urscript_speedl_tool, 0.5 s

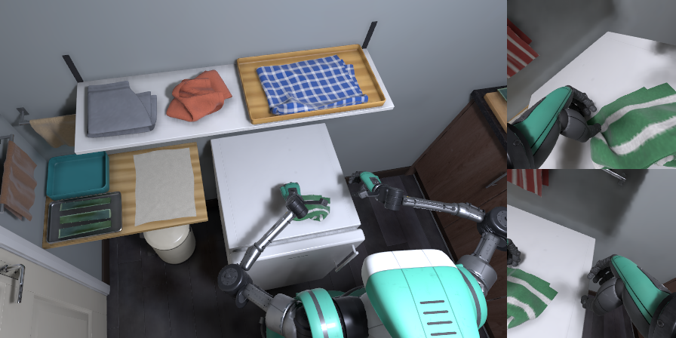R 443 1242 588, -28 96 9, -3 -11 99, 35, tips 15 22 124, 21 72 125, 4 72 125, -13 73 122, -27 74 110. L 220 1338 579, 7 100 6, 10 6 -99, 24, tips 15 -28 125, 21 -67 126, 4 -67 125, -12 -68 121, -27 -70 109. Base. Camera 1360, 4 88 47, 100 -4 0

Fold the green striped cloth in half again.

speedl(in_tool([0.000, 0.000, 0.000, 0.00, 0.00, 0.00]), a=5) # right
rq_move(162) # right
set_thumb([0.000, 0.000, 0.000]) # right
set_index([0.000, 0.000, 0.000]) # right
set_middle([0.000, 0.000, 0.000]) # right
set_ring([0.000, 0.000, 0.000]) # right
set_little([0.000, 0.000, 0.000]) # right
speedl(in_tool([0.001, 0.000, -0.002, 0.00, 0.00, 0.00]), a=5) # left
rq_move(246) # left
set_thumb([-0.001, -0.017, 0.000]) # left
set_index([0.000, 0.023, 0.001]) # left
set_middle([0.000, 0.019, 0.000]) # left
set_ring([0.000, 0.015, 0.000]) # left
set_little([0.000, 0.019, 0.000]) # left
set_base([0.000, 0.000, 0.000])
